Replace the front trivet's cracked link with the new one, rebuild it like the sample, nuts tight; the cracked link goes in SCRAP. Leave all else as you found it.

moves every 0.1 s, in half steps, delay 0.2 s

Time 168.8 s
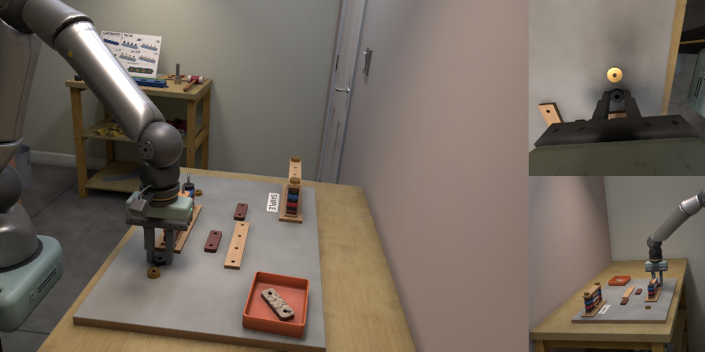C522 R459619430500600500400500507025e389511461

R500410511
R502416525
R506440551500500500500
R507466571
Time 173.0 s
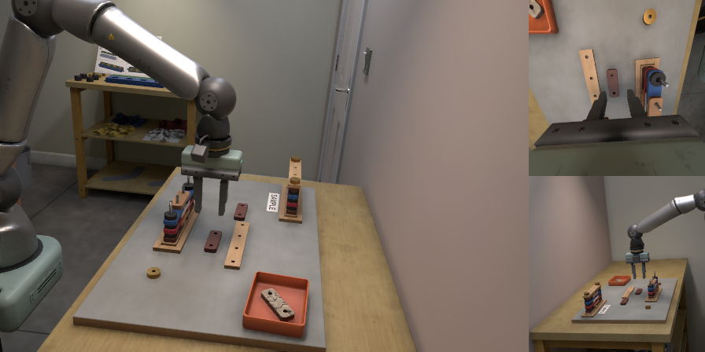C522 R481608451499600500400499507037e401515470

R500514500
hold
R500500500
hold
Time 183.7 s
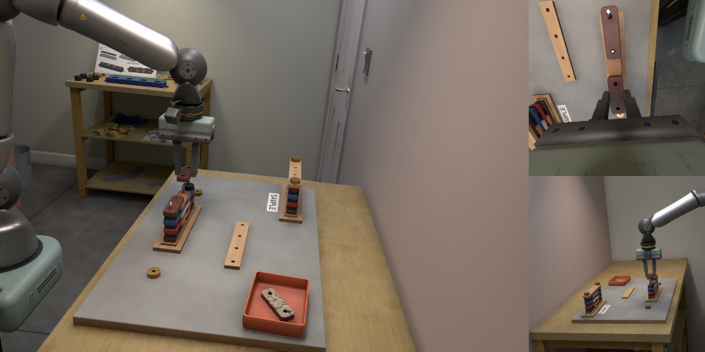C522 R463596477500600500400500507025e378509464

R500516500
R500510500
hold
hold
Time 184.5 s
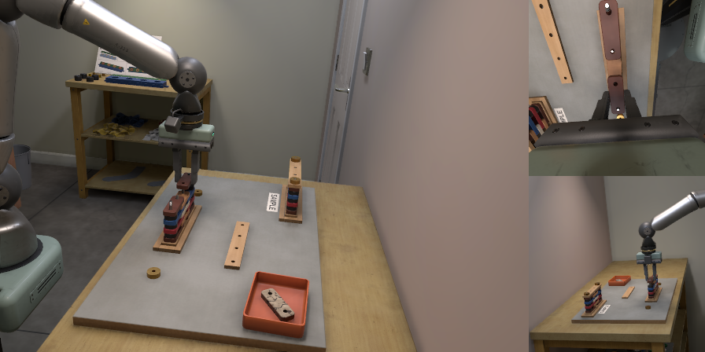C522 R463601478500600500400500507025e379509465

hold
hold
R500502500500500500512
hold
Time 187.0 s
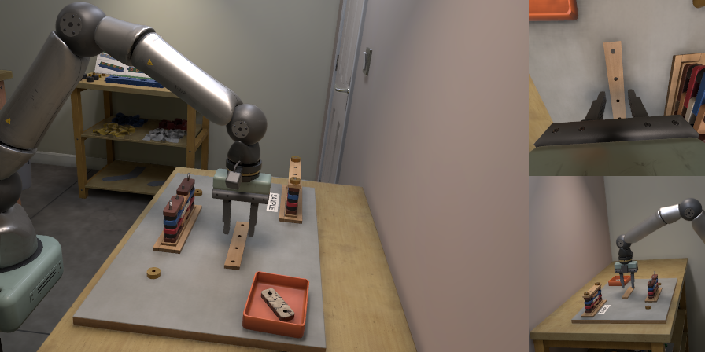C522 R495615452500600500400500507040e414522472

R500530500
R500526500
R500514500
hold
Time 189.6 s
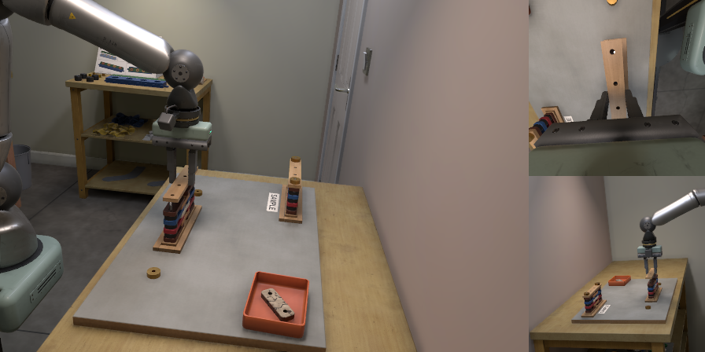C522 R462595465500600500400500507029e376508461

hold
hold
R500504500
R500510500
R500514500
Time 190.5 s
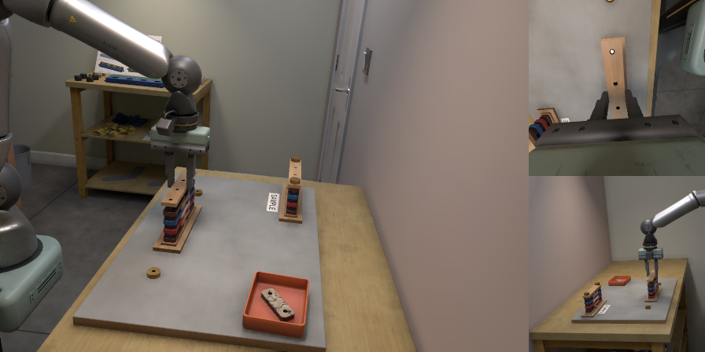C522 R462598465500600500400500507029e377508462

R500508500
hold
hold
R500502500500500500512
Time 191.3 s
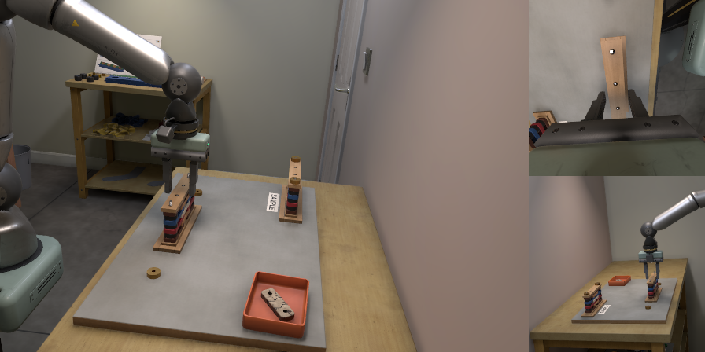C522 R462601465500600500400500507041e378508462

R500470500
R499464482500492500500
R496470450500478500500
R493482424500470500497
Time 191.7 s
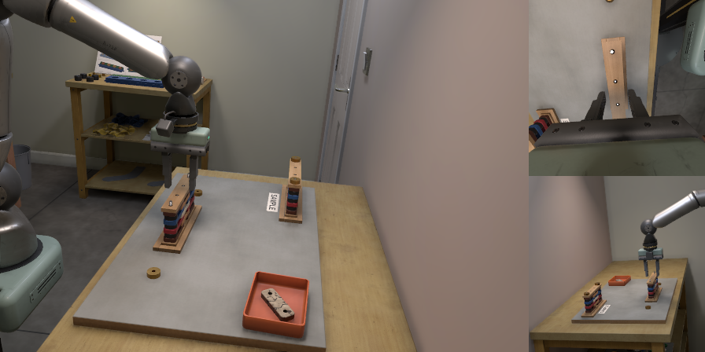C522 R462596464500600500400500505041e376508461

R493496413500464500500
R493510409498462499500
R493518409498462499500
R491526413500464500500
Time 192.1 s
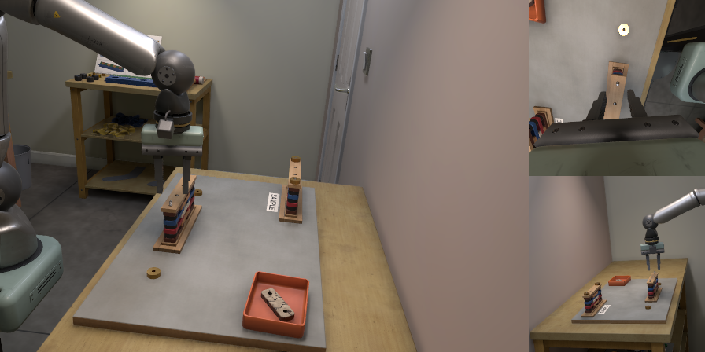C522 R460595445500600500402500479038e375508458

R494536416500466500500
R494550425498468499497
R494564436498472499500
R496564454500480500500
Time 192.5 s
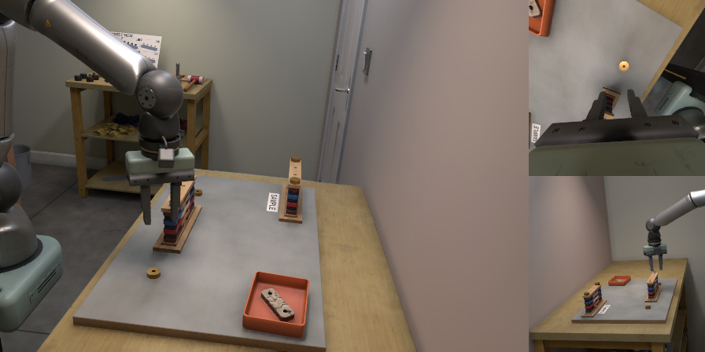C522 R459603427500600500411500454035e382509459

R498554475500490500500
R500536491
hold
R500502500
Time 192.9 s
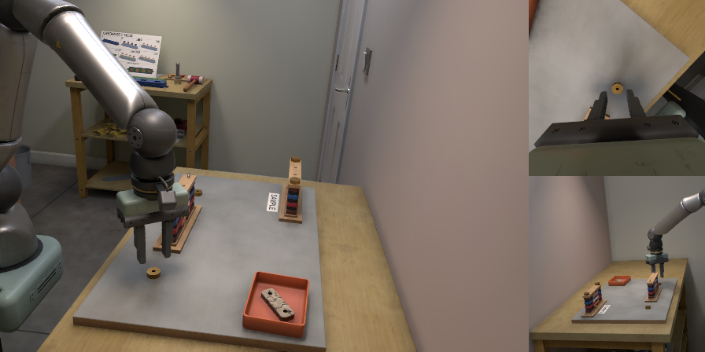C522 R458615420500600500416500446035e391511460

hold
hold
R499514502
R499526502
R499530502
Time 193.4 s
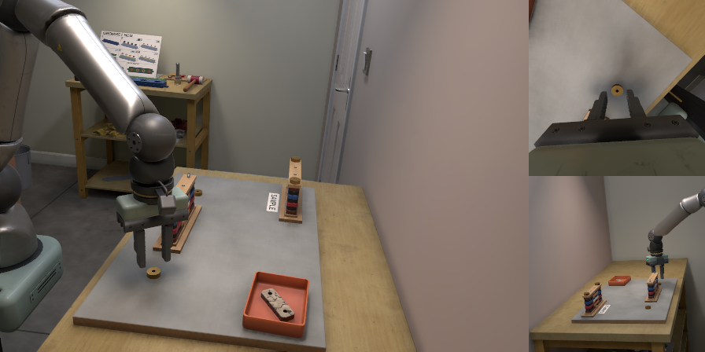C522 R458615420500600500416500446035e391511460

R498526499
R498516499
hold
hold
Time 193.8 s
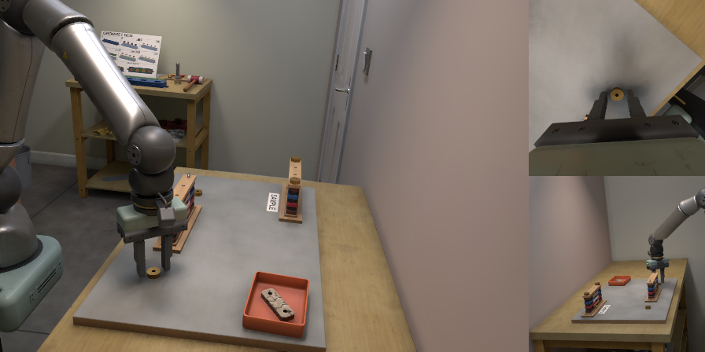C522 R458621420500600500416500446035e395512461

R500498500500500500486
hold
hold
hold
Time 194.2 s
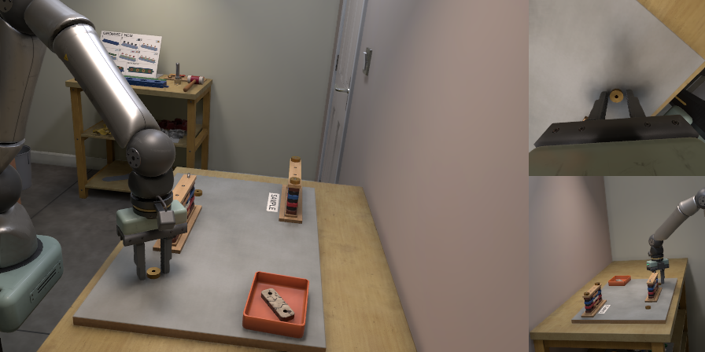C522 R458621420500600500416500446023e395512461

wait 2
R502476501
R501448503500498500500
R500422511500492500500
R503406523500484500500
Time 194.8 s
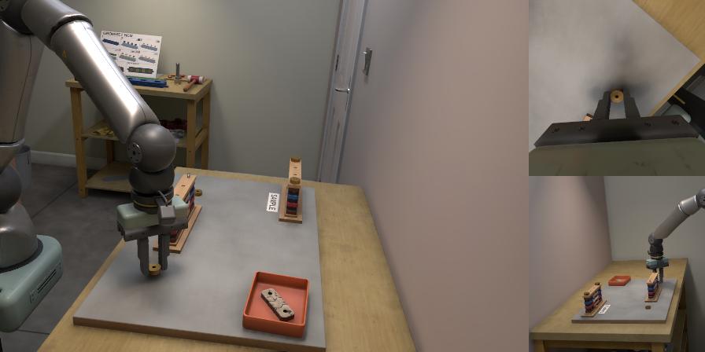C522 R458616420500600500416500445023e391511460

R504414546500468500500
R505432566499452502500
R509454581499442502500
R510474586500440500500
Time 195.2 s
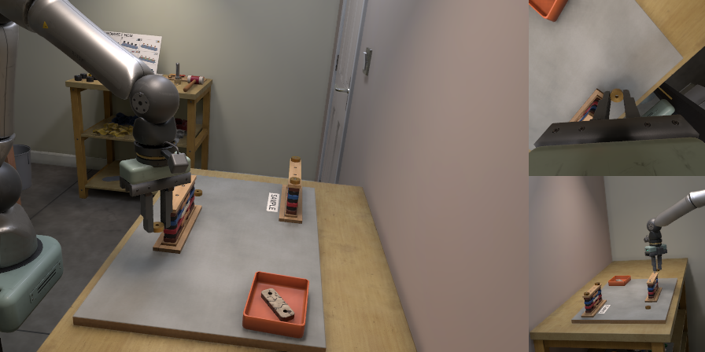C522 R459597430500600500432500427023e378508458

R507492571500448500500
R504506550500464500500
R504508526502482501500
R500502509
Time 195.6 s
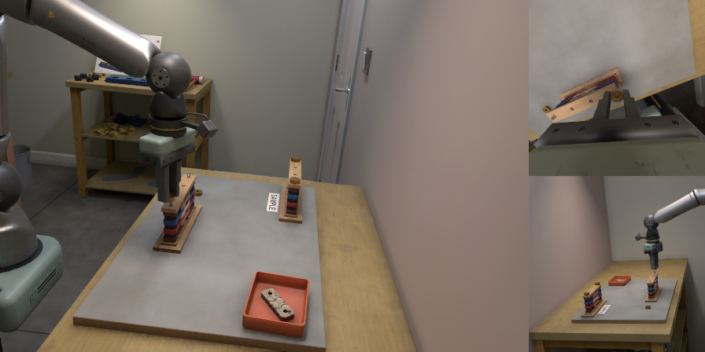C522 R460594445500600499464499407023e375508458

hold
hold
R500502500
R501504498
R501508498
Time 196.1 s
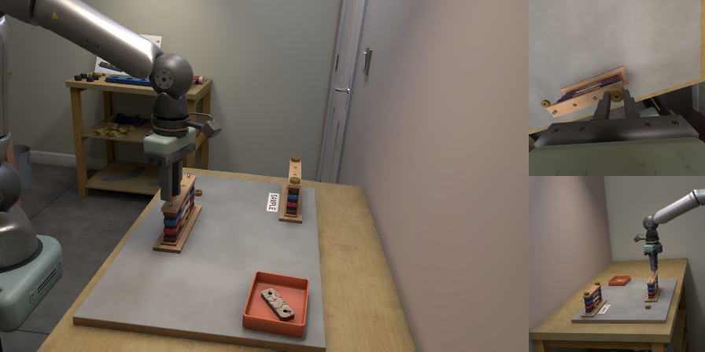C522 R460595447500600500467500406023e375508459

R500510500
R500512500
R500510500
R500506500
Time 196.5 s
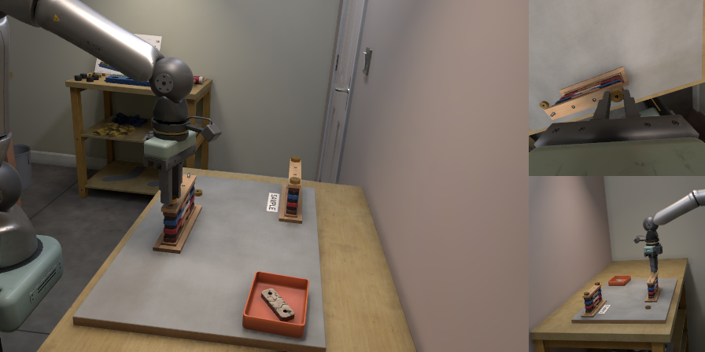C522 R460597447500600500467500406023e376508459

hold
hold
R500502500500546500500
R500502500500592500500
R500502500500608500500
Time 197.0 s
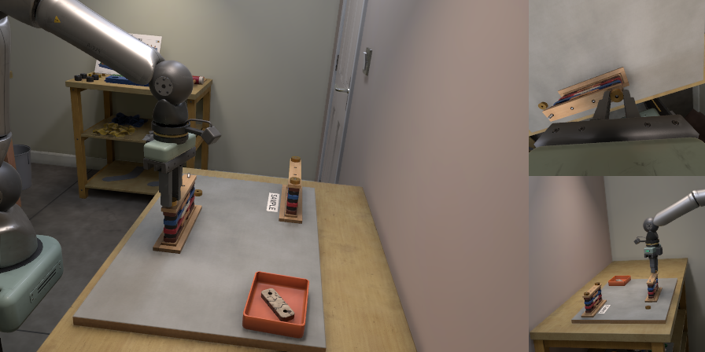C522 R460598446500600500462500408023e376508459

R500502500500610500500
R500502500500610500500
R500502500500610500500
R500502500500610500500
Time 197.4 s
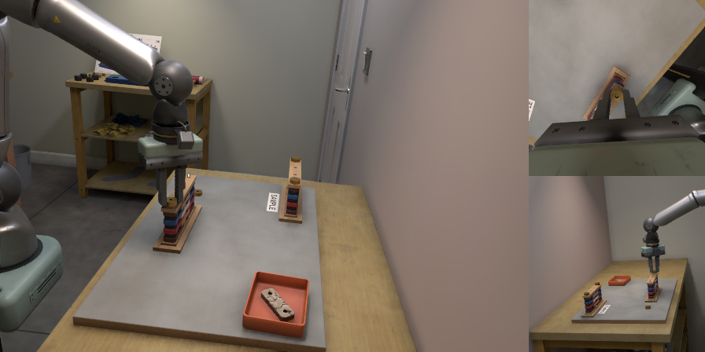C522 R460598446500600500407500464023e376508459

R500502500500608500500
R500502500500610500500
R500502500500610500500
R500502500500610500500
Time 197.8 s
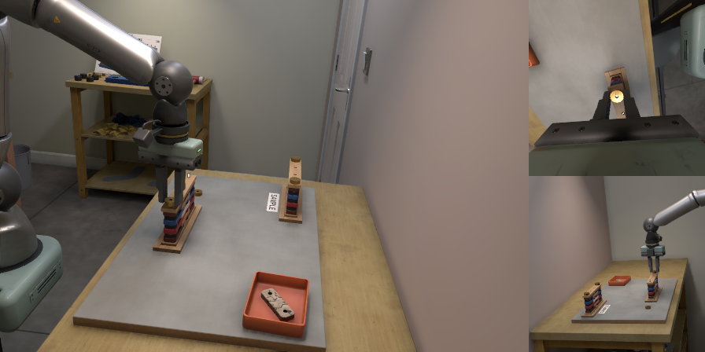C522 R460598446500600500411500545023e376508459

R500502500500610500500
R500502500500610500500
R500502500500610500500
R500502500500610500500
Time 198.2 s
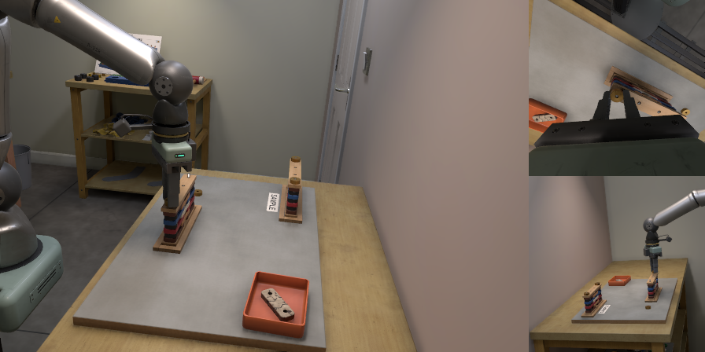C522 R460598446500600500473500596023e376508459

R500502500500610500500
R500502500500610500500
R500502500500610500500
R500502500500610500500
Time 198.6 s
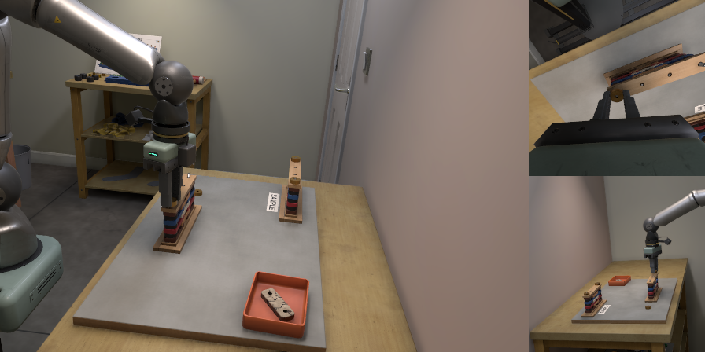C522 R460598446500600500554500584023e376508460

R500502500500610500500
R500502500500608500500
R500502500500608500500
R500502500500610500500
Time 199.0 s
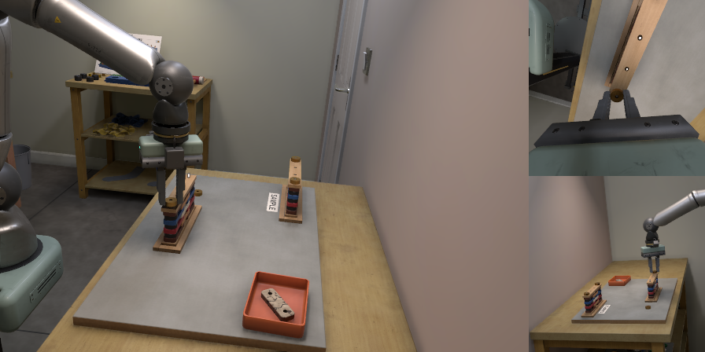C522 R460598446500600500599500516023e377508460

R500502500500610500500
R500502500500610500500
R500502500500610500500
R500502500500610500500
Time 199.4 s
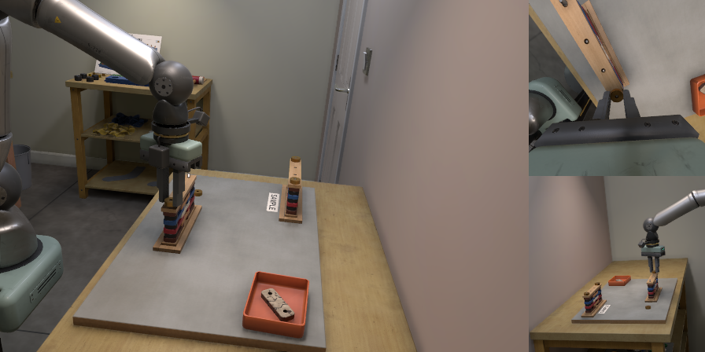C522 R460598446500600500579500438023e377508460

R500502500500602500500
R500502500500564500500
hold
R500502500500504500500
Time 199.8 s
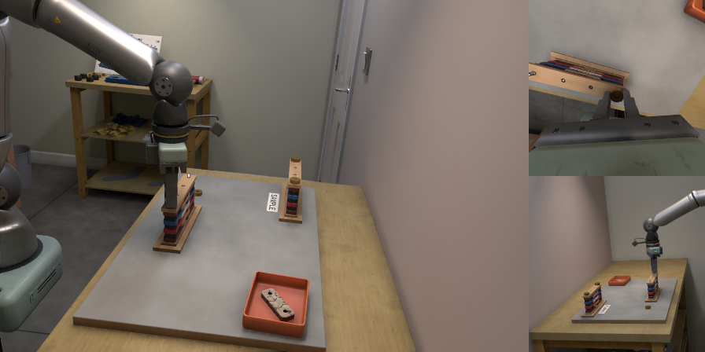C522 R460598446500600500514500401023e376508460

hold
R500502500500502500508
hold
hold
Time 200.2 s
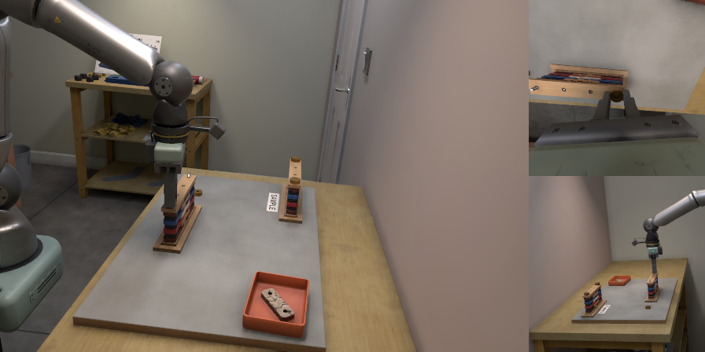C522 R460598446500600500510500400031e376508460

hold
R500500500500492500500
R500500500500454500500
R500500500500412500500
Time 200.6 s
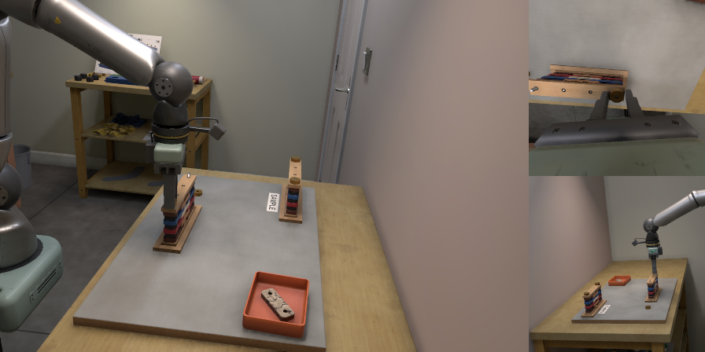C522 R460598446500600500512500401031e377508460

R500500500500394500500
R500500500500392500500
R500500500500392500500
R500500500500392500500
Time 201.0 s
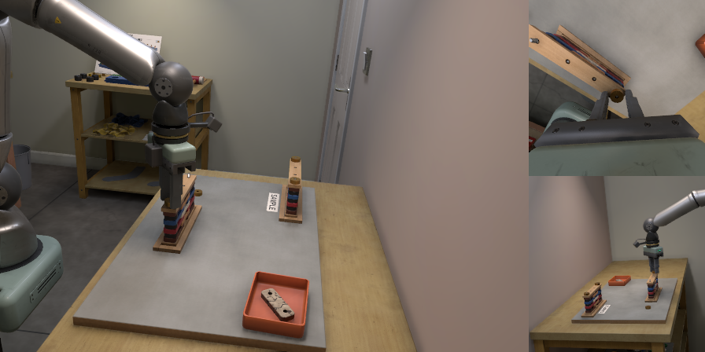C522 R460598446500600500576500435031e376508460

R500500500500392500500
R500500500500392500500
R500500500500390500500
R500500500500392500500
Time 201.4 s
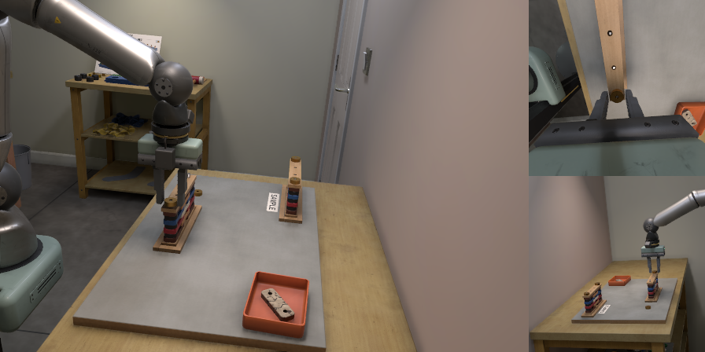C522 R460598447500600500599500513031e376508460

R500498500500392500500
R500498500500392500500
R500500500500392500500
R500500500500392500500
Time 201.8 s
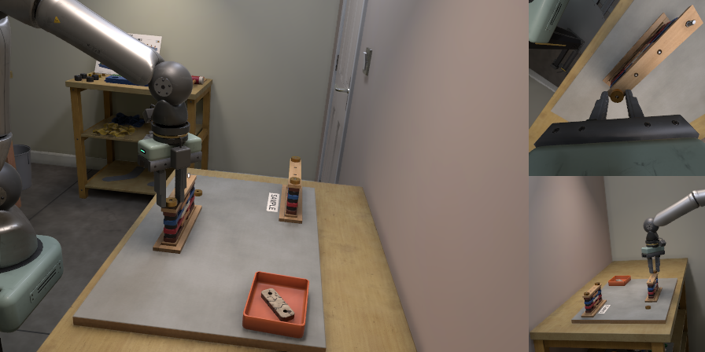C522 R460598446500600500557500582031e376508459

R500500500500390500500
R500500500500392500500
R500500500498392499500
R500500500498392499500
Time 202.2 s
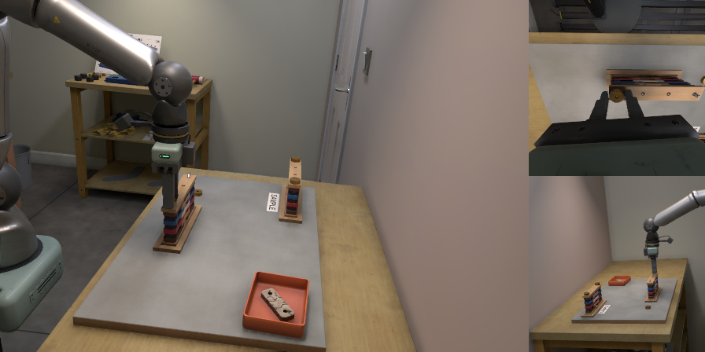C522 R460598447500600500477500597031e376508459

R500500500499392502500
R500500500499392502500
R500500500500392500500
R500500500500392500500
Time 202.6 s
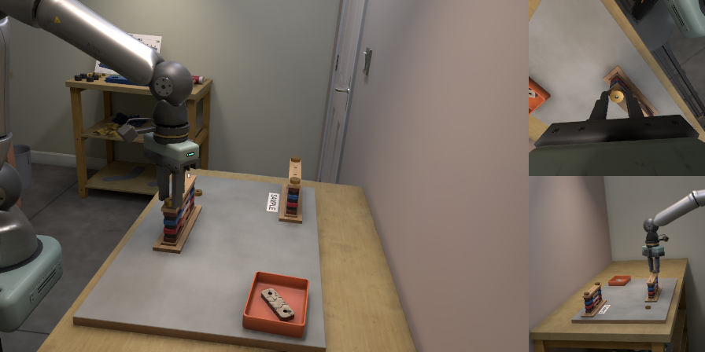C522 R460598447500600500413500549031e376508459

R500500500500392500500
R500500500500392500500
R500500500500392500500
R500500500500392500500
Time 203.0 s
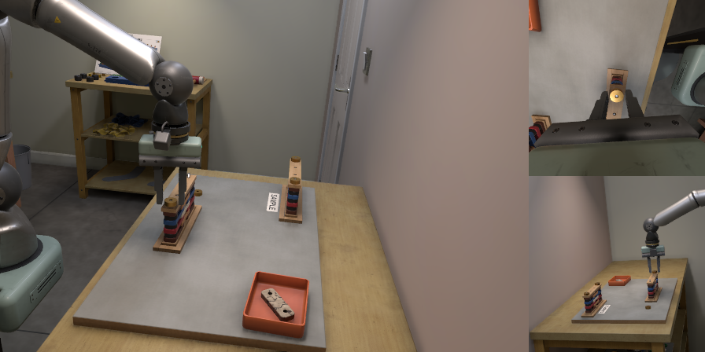C522 R460598447500600500405500468031e376508459

R500500500500392500500
R500500500500398500500
R500500500500438500500
R500500500500480500500
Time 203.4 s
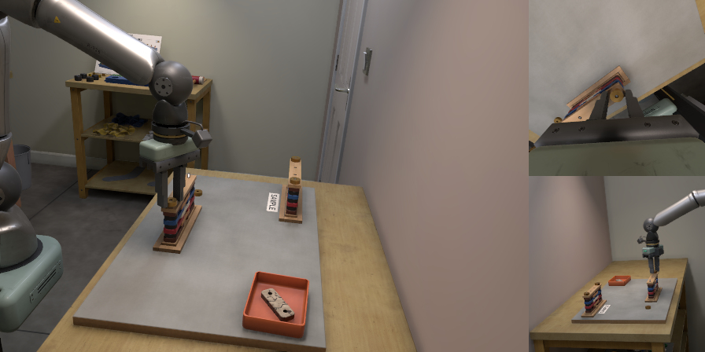C522 R460598447500600500459500409031e376508459

hold
R500500500500500500490
hold
hold
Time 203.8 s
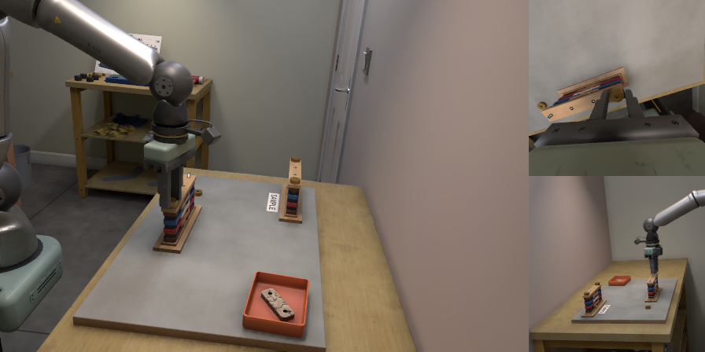C522 R460598447500600500467500406028e376508459

hold
R500500500500508500500
R500500500500546500500
R500500500500588500500
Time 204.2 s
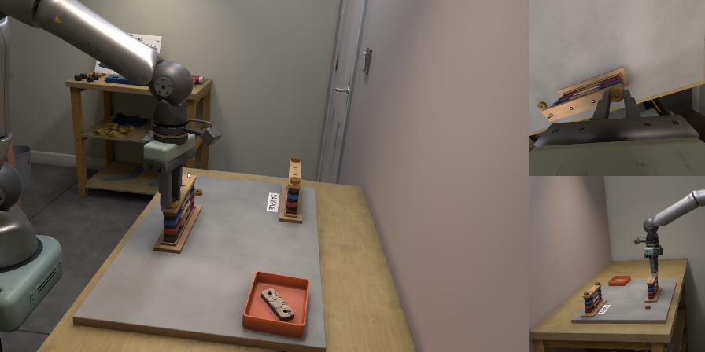C522 R460598447500600500465500406024e376508459

R500500500500606500500
R500500500500608500500
R500500500500608500500
R500500500500608500500
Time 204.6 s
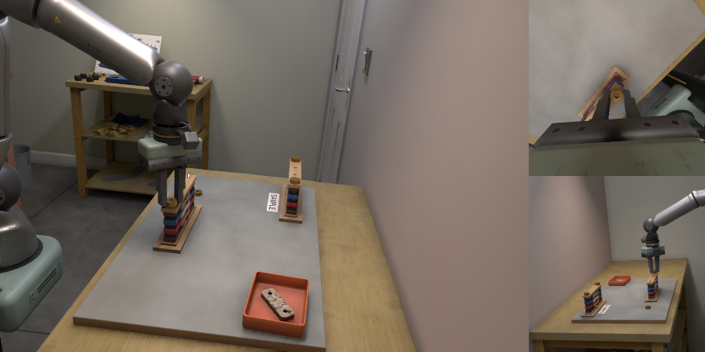C522 R460598447500600500411500455024e376508459

R500500500500608500500
R500500500500608500500
R500500500500608500500
R500500500500608500500
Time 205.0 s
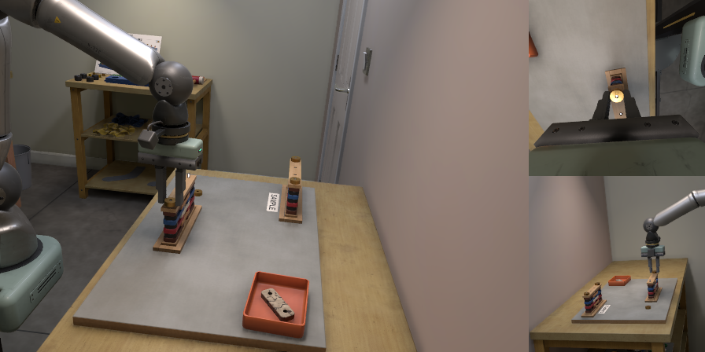C522 R460598447500600500407500536024e376508459

R500500500500608500500
R500500500500610500500
R500500500500608500500
R500500500500608500500
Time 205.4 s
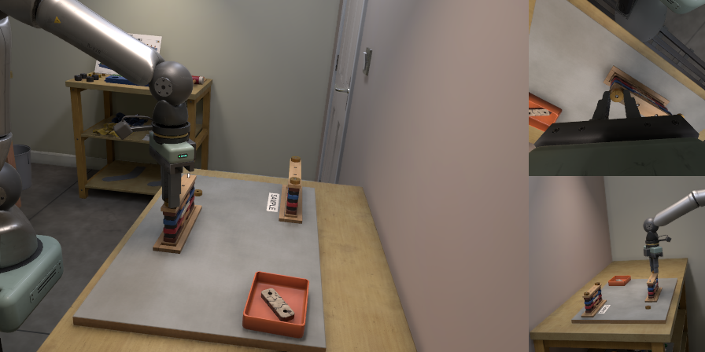C522 R460598447500600500464500593024e376508460

R500500500500608500500
R500500500500608500500
R500500500500610500500
R500500500500608500500
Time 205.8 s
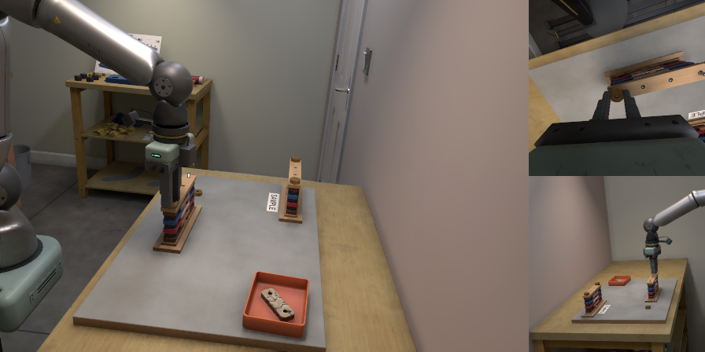C522 R460598446500600500545500589024e376508460

R500500500500608500500
R500500500500608500500
R500500500500608500500
R500500500500608500500
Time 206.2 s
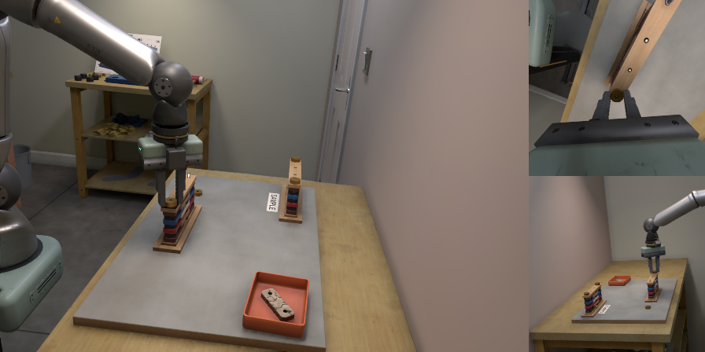C522 R460598446500600500596500526024e376508460

R500500500500610500500
R500500500500608500500
R502500501500608500500
R502500501500608500500
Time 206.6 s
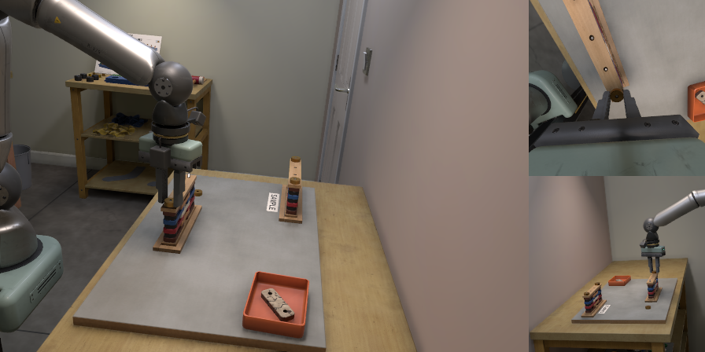C522 R460598446500600500584500446024e376508460

R500500500500608500500
R500500500500602500500
R500500500500562500500
R500500500500520500500
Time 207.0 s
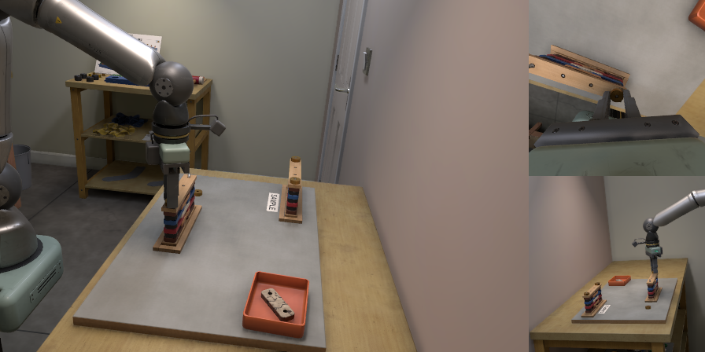C522 R460598446500600500519500402024e377508460

hold
hold
R500500500500500500510
R500500500500500500507
hold
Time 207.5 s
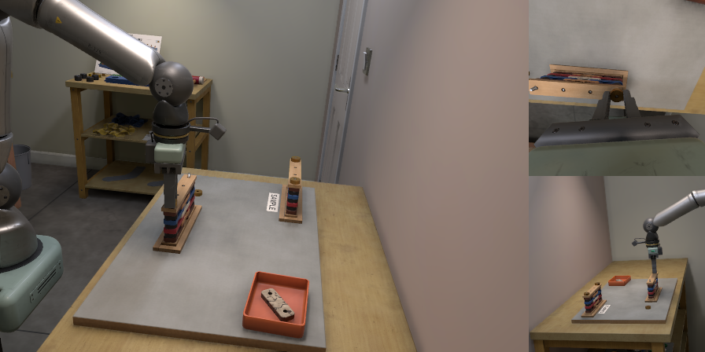C522 R460598446500600500510500400024e377508460

hold
R500500500500492500500
R500500500500454500500
R500500500500414500500
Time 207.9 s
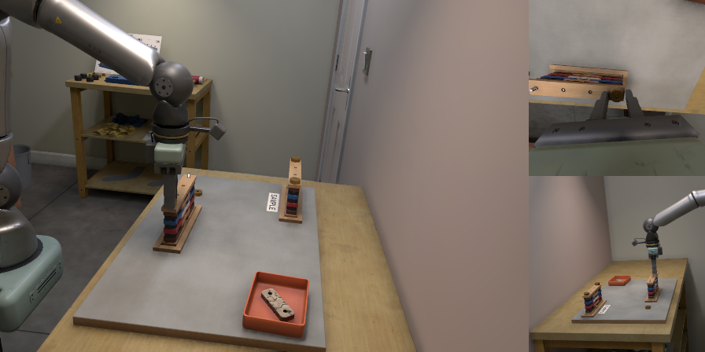C522 R460598446500600500511500401031e377508460

R500500500500396500500
R500500500500392500500
R500500500500392500500
R500500500500392500500
